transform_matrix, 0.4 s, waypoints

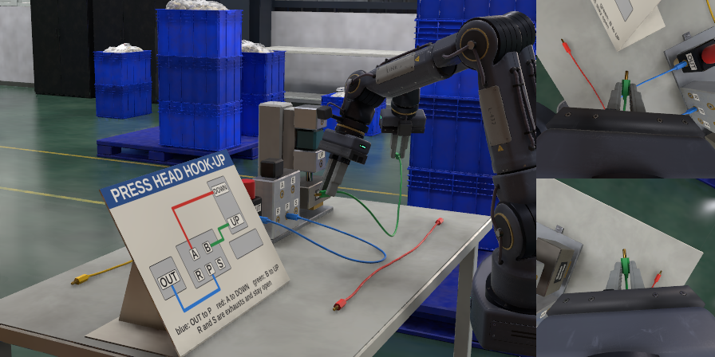R 443 -390 177, 16 -33 -93, -91 -42 -1, 14. L 480 101 179, 25 29 -92, 80 -60 3, 14. Camera -16 1720 569, 36 -91 -21, -93 -37 1
right matrix: 0.384 -0.909 0.163 0.443 -0.845 -0.417 -0.334 -0.390 0.372 -0.009 -0.928 0.177; gripper: 0.014
left matrix: 0.548 0.798 0.250 0.480 0.746 -0.601 0.287 0.101 0.380 0.029 -0.925 0.179; gripper: 0.014

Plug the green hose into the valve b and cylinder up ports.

right matrix: 0.671 -0.688 0.277 0.493 -0.643 -0.726 -0.246 -0.357 0.370 -0.013 -0.929 0.221; gripper: 0.000
left matrix: 0.777 0.522 0.352 0.514 0.492 -0.852 0.178 0.022 0.393 0.036 -0.919 0.220; gripper: 0.000
